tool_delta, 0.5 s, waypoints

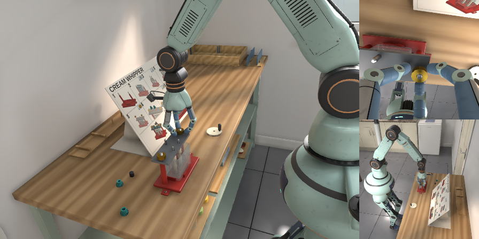R -33 474 779, 1 100 0, 72 -1 69, 31, tips 0 -25 147, 20 12 147, -19 12 147. Base. Camera 1421, -3 49 87, 100 7 0

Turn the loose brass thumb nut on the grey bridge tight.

R500500500500500381503t500500500i502501500m497501500 B500500500
